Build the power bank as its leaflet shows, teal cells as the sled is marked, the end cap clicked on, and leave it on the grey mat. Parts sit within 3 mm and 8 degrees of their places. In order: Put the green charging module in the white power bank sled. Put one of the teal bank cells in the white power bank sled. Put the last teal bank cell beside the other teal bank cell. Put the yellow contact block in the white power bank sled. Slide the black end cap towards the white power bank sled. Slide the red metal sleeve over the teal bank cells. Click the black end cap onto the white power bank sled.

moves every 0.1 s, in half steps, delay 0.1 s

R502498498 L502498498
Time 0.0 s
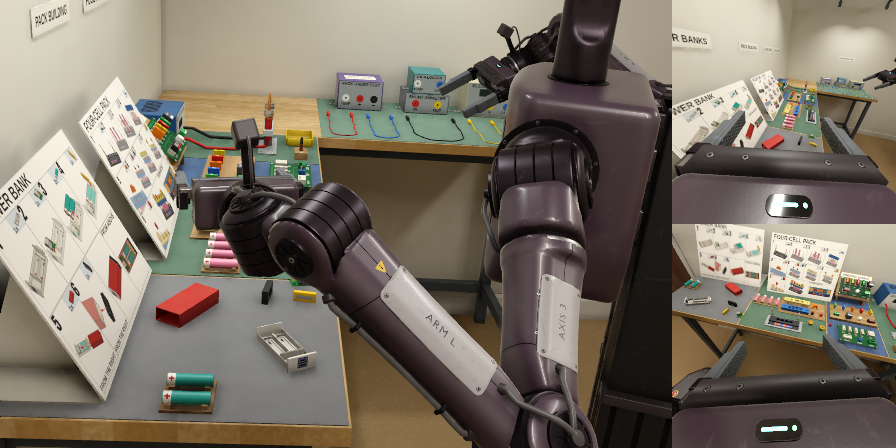C521 R566581658415550481470484594110e663571609 L474571482473507596596499527110e556607406

B500498505
B500492518
B499484535
B499478549
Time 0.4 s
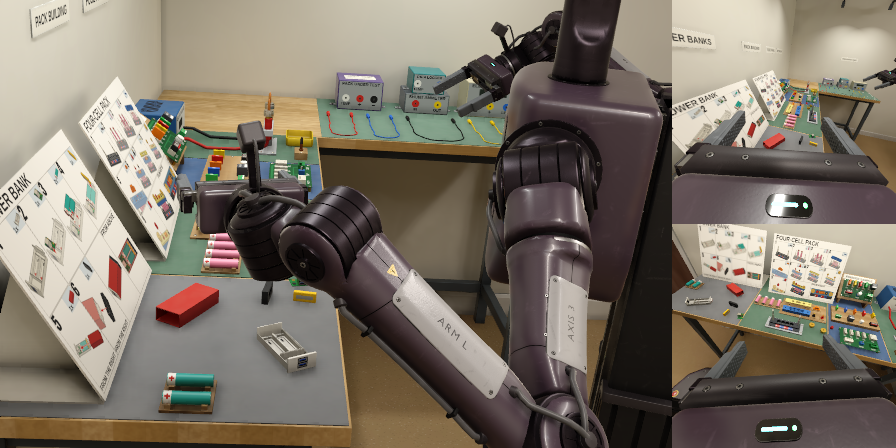C521 R561580657416550478467484593110e661571612 L475571479470507595595499530110e558607406

B499473560
L504498506 B500470566
B500470566
R500500500 B500473561
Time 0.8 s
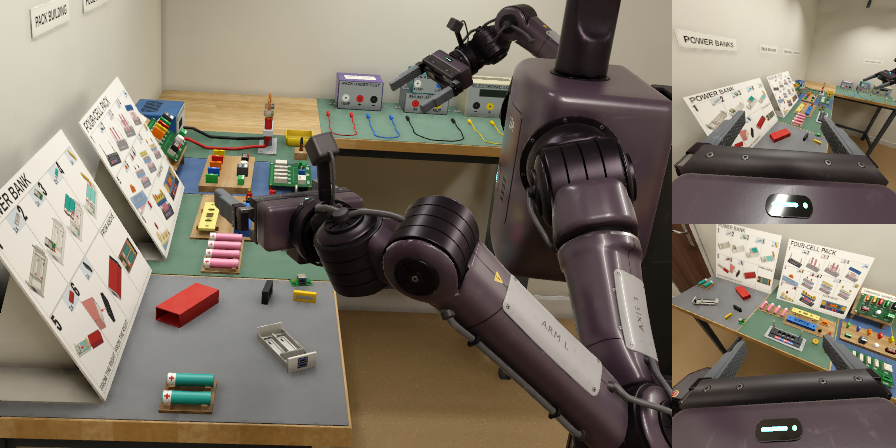C521 R539580661422550463450484585110e647571632 L488571470453507588588499547110e581607412

B500477553
B500483540
B500490523
hold
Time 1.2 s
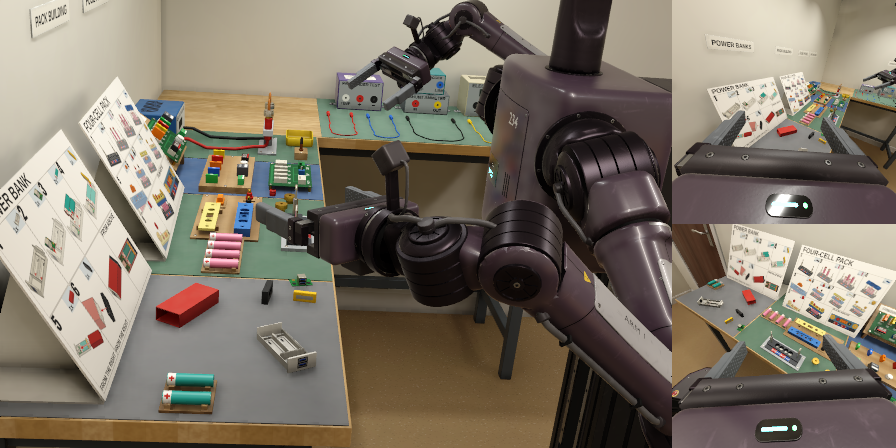C521 R521581660428550452438484577110e630571649 L498571463441507580580499560110e601607421

hold
hold
hold
hold
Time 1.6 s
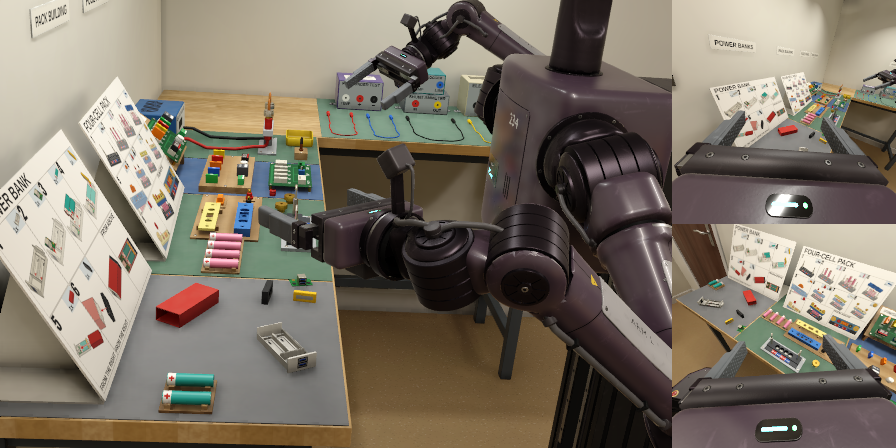C521 R520580659428550452438484577110e628571650 L498571462440507580580499560110e602607421

hold
R499502498
R491510487501496498500
R479522473500490494500e476504518
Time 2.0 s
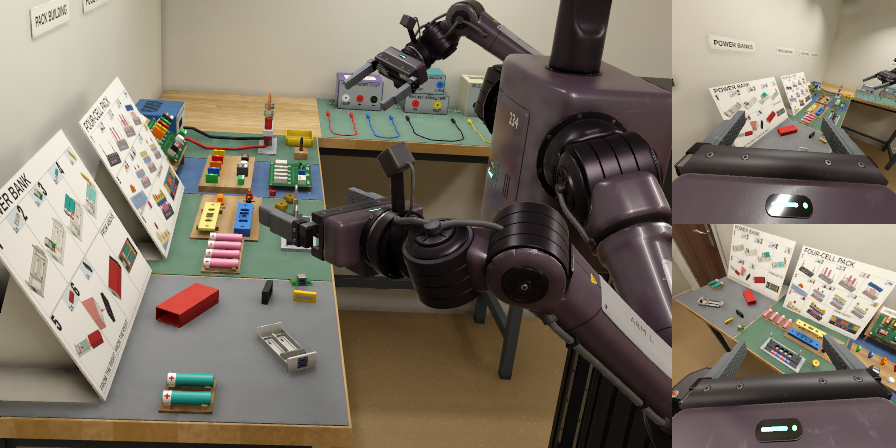C521 R520581659428550452438484576110e628571650 L498571463440507580580499560110e602607421

R464536457499486489500e461512528
R454548443502482486500e451510532
R450556428505478483500e439506539
R452562414508472479500e424506541
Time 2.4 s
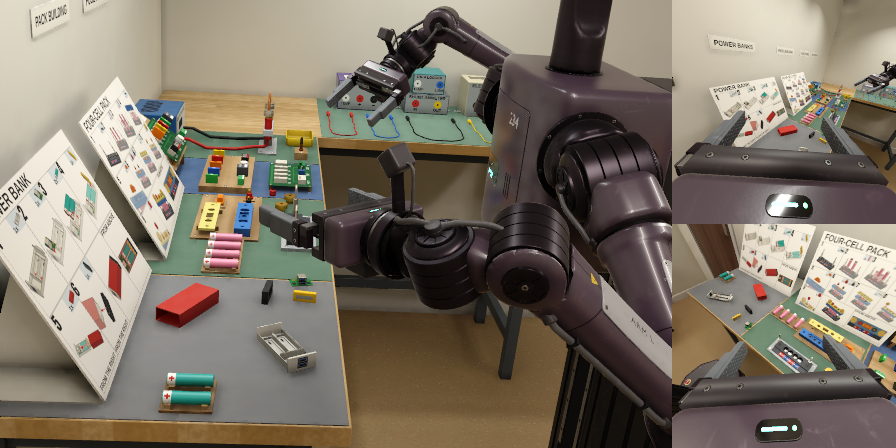C521 R511590649439556444428490568110e621573655 L498571463440507580580499560110e602607421

R456566404512470479500e416500541
R465566403518468480500e411496537
R477564404524466480500e403488533
R488562411528466481500e401482526
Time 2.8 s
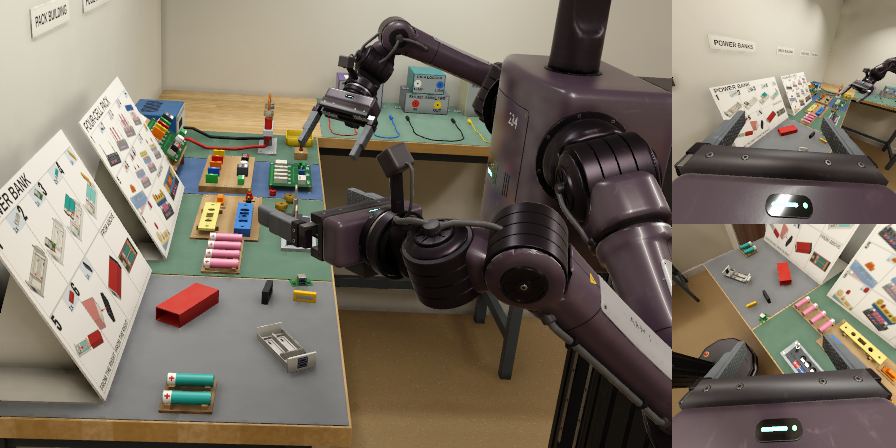C521 R502605628464571440412496548110e603573664 L498571463440507580580499560110e602607421

R496556426532468482500e404478516
R504550441533470486500e411470512
R510544457532472488500e420468502
R513538470530476490500
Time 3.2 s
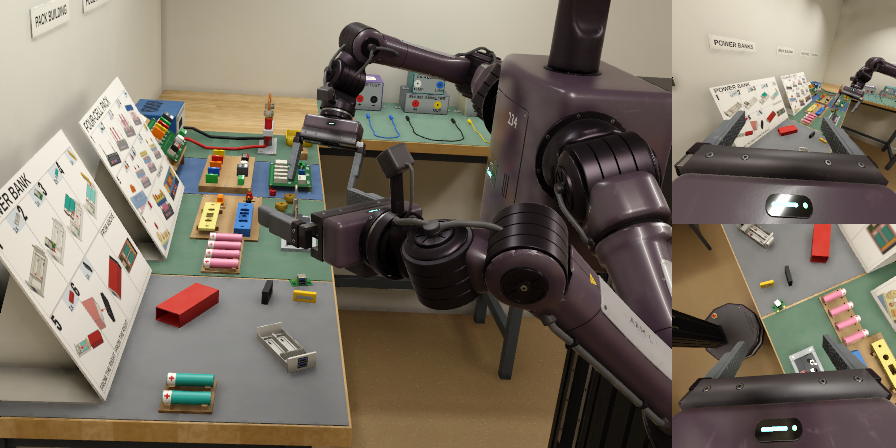C521 R501618613487587453403499525110e582568667 L498571463440507580580499560110e602607422

R511528484527480493500
R511522491522484496500
R507512496515490498500
R506506500
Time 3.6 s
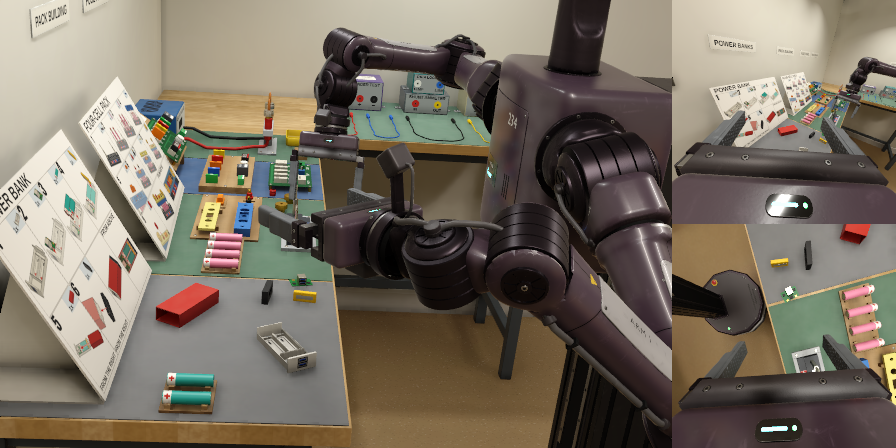C521 R503624609497595470401500511110e570562667 L498571463440507580580499560110e602608422

R504502501502498501500
hold
R502498501500500500500
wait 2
L502502507498500499500
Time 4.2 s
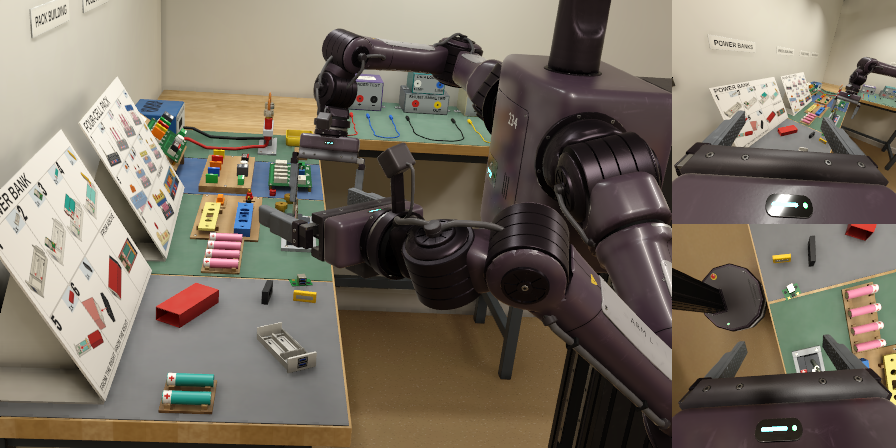C521 R504624609497596471400500510110e568561667 L498571463440507580580499560110e602608422

L503510519494502498500
L501526548489504495500
L501542577484506491500
L501554598476506489500
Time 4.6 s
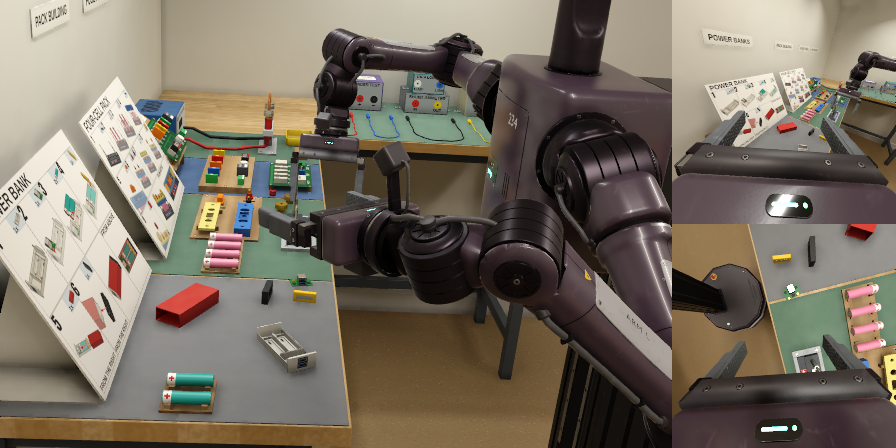C521 R504624609497596471400500510110e568561667 L498574468442512580581500559110e602607421

L500560610472508488500
L499562612472508488500
L501560606474508489460
L503548586480506490460
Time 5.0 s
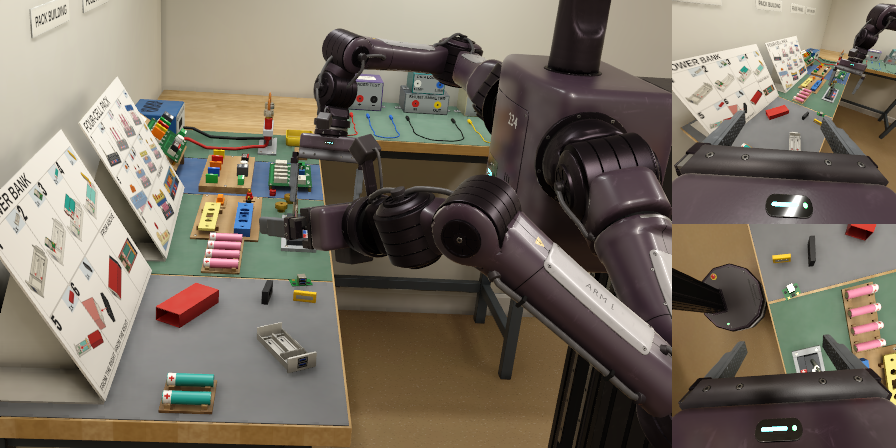C521 R504624609497596471400500510110e568561667 L497587491448532579584503554110e596599415

L503536561486504492460
R502498499 L503528549487504494500e446452485
L500528544487502494460e436502505
L500530550487502494460e418556531
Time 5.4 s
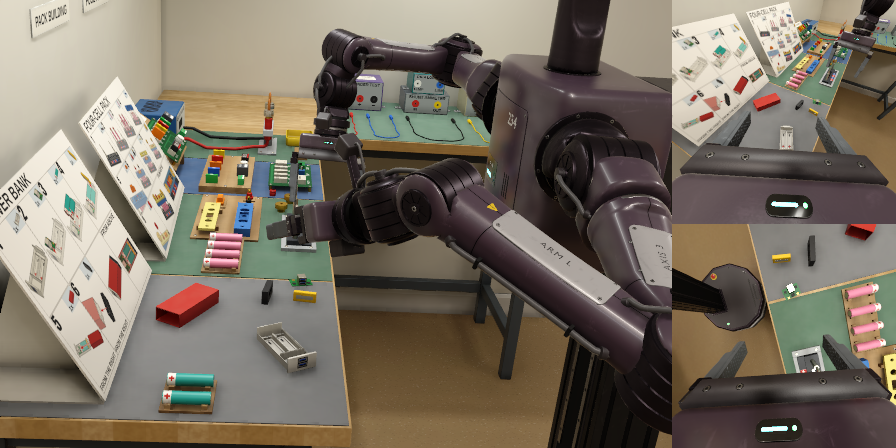C521 R503624609497596471400500510110e568561667 L497596507454545576587504549087e585585409

L501540571484506491463e386576557
L502550590478508490500e365564574
L502556604474508489500e356536588
L502560611472508488500e358496589
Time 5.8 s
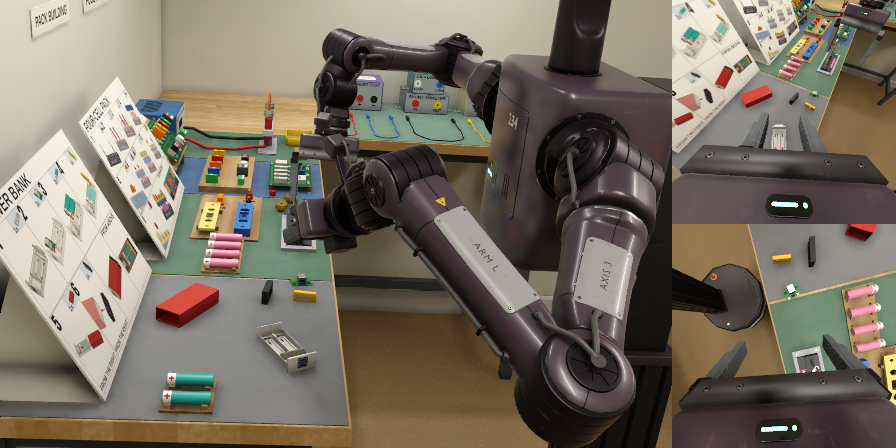C521 R503624609497596471400500510110e568561667 L496605522460557572589504546036e562598419

L503560613470510487500e363456588
L504562611471510485500e373434595
L504562609473508486500e388422610
L502562609473508486500e404424625
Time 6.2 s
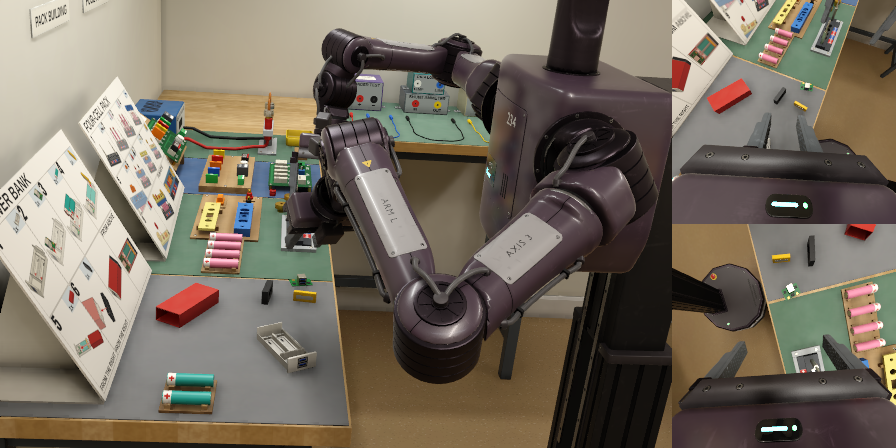C521 R503624609497596471400500510110e568561667 L495619547472575560592504538036e532591439

L501562608473508486500e425434639
L502560609473508486500e448448654
L503554599475508487500e470452650
L503546586480506490500
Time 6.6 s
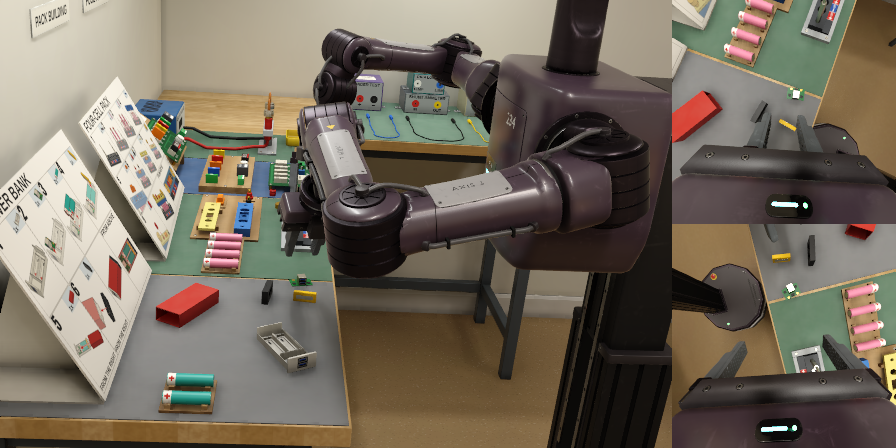C521 R503624609497596471400500510110e568561667 L495633571483589543595503532036e515577469

L502528559488504492500
L506514531495502495500
L503504511
L504500501501500498500
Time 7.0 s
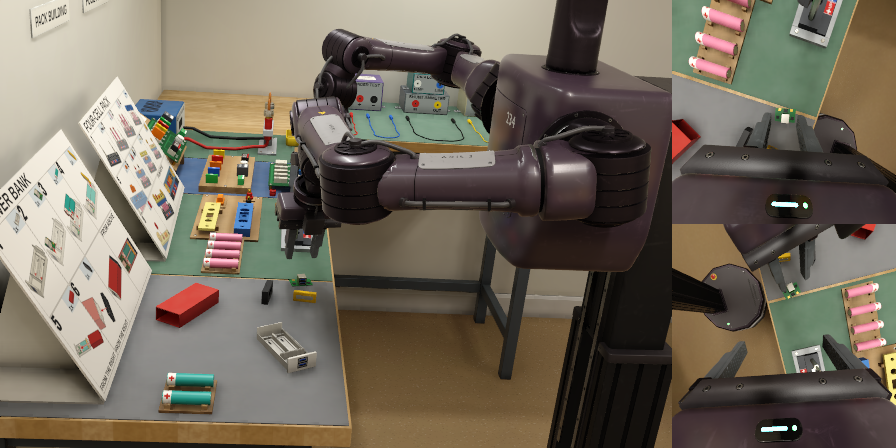C521 R503624610497596471400500510110e568561667 L495640585490594532596501528036e514572490

hold
hold
hold
hold
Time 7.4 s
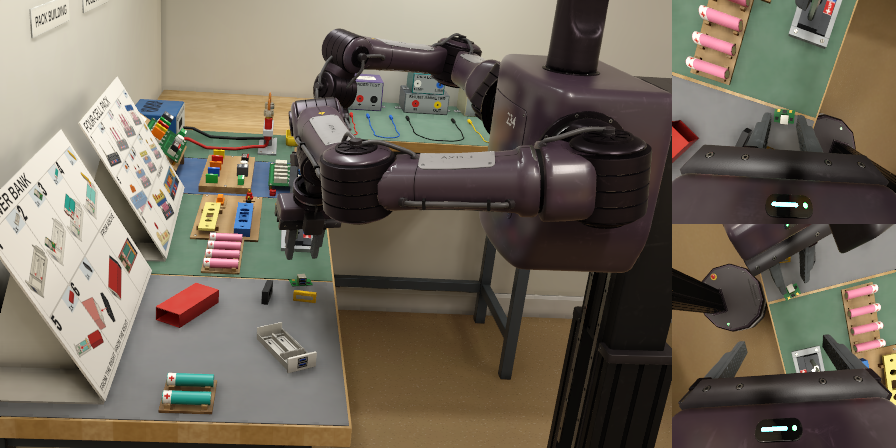C521 R503624609497596471400500510110e568561667 L495641585491594532596500528036e514572490

hold
L505496497
L505496497
hold
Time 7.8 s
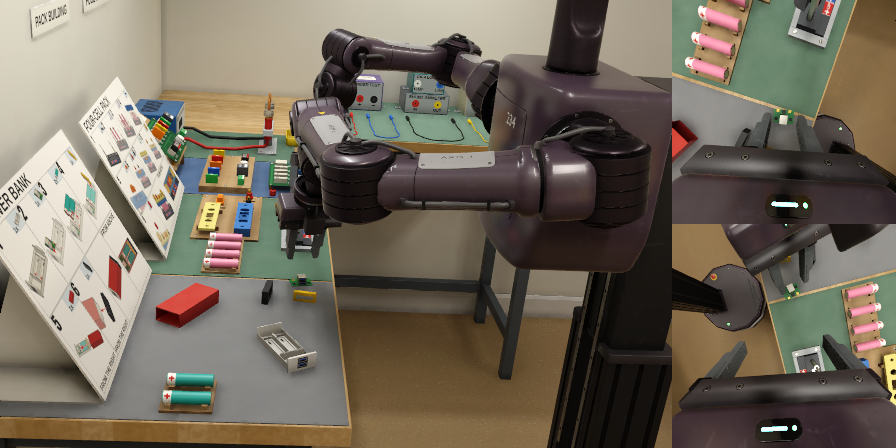C521 R503624609497596471400500510110e568561667 L495640585491594532596500528036e514572490

hold
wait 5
L502528499
L502554501
L502552501
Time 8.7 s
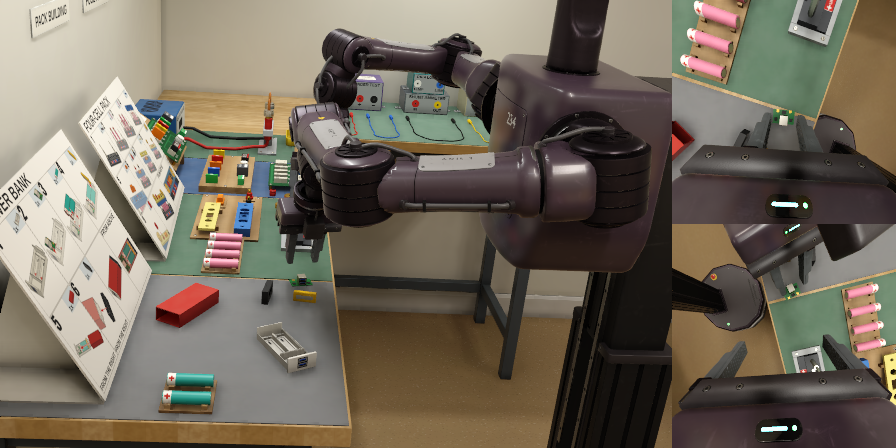C521 R503624609497596471400500510110e568561667 L495645585491594532596500528036e514573490

L502532499501502502500
L503518497
L503508497
hold
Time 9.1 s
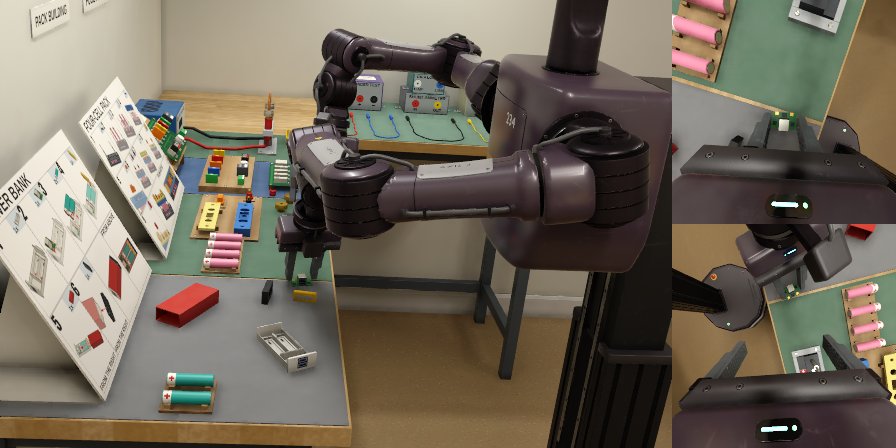C521 R503624609497596471400500510110e568561667 L495651586490594533596501527036e515578490

L502500499
hold
hold
L502498499500500500464
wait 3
